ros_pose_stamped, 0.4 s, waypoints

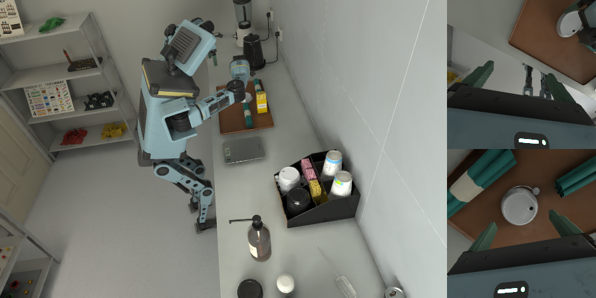R 503 118 68, -1 -1 -100, -56 -83 1, 109. L 380 282 247, 0 -1 -100, 1 -100 1, 110. Base. Camera 2 -1464 1165, 13 71 -69, 94 -32 -15
right_pose: {position: {x: 0.5027, y: 0.1178, z: 0.0684}, orientation: {x: 0.956, y: -0.292, z: -0.001, w: 0.004}}
right_gripper: {position: 0.1087}
left_pose: {position: {x: 0.3798, y: 0.2821, z: 0.2474}, orientation: {x: 1.000, y: 0.004, z: 0.000, w: 0.003}}
left_gripper: {position: 0.1096}
base: {forward: 0.0000, left: 0.0000, turn_left: 0.000}

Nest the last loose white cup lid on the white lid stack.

right_pose: {position: {x: 0.5063, y: 0.1169, z: 0.0539}, orientation: {x: 0.955, y: -0.296, z: -0.002, w: 0.000}}
right_gripper: {position: 0.1047}
left_pose: {position: {x: 0.3798, y: 0.2823, z: 0.2472}, orientation: {x: 1.000, y: 0.004, z: 0.000, w: 0.003}}
base: {forward: 0.0000, left: -0.0002, turn_left: 0.000}
